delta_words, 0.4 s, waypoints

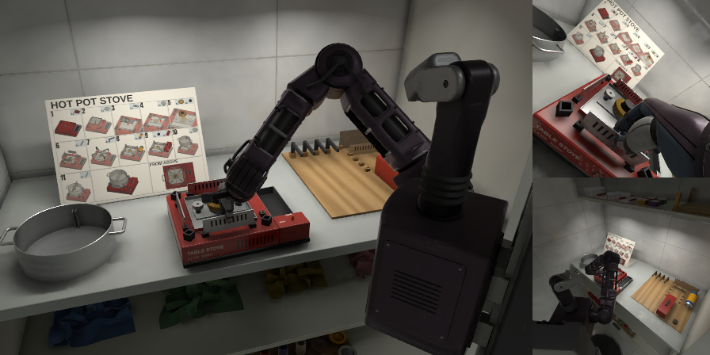R -83 544 832, -4 99 11, -32 -12 94, 0, tips 12 34 105, 20 45 106, 5 45 106, -8 36 47, -18 35 43. Base. Camera 643, 0 47 88, 100 -1 0

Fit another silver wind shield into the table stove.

R down 9 near 1t501511496i499495498m499495497r500500500l500500500 B500500500
